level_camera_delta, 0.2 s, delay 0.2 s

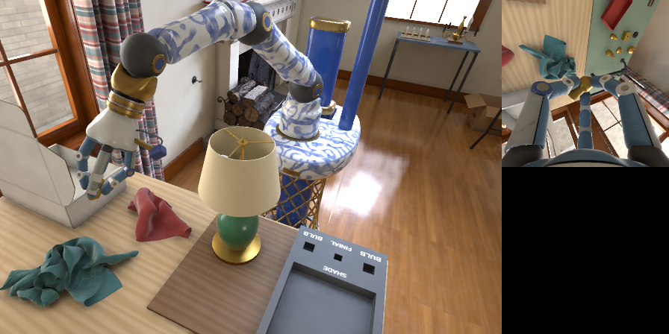R -261 371 435, -36 86 -36, -67 -51 -54, 19, tips 0 -18 147, 15 9 147, -15 8 146. Base. Camera 704, 4 58 82, 100 -7 0

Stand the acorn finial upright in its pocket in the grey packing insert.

R585448487507459515486t500513494i483490491m517491490
